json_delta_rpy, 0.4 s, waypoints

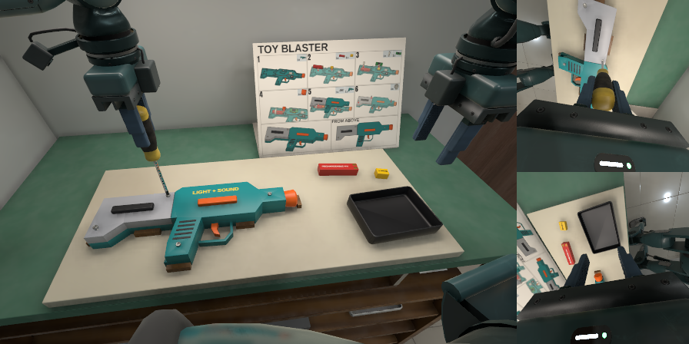R 316 -392 223, 0 -1 -100, -98 21 0, 52. L 499 41 222, 1 0 -100, 97 -24 1, 29. Base. Head -19 43. Camera 107 -27 458, 69 -24 -68, -33 -95 0

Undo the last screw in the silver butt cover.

{"right": {"position": {"x": 0.4, "y": 0.0, "z": -0.2}}, "left": {"position": {"x": 0.2, "y": -0.1, "z": 4.2}, "rotation": {"roll": -0.2, "pitch": 0.1, "yaw": -17.9}, "grip": 0.00}, "base": {"forward": -0.1, "left": 0.1, "turn_left": 0.0}}
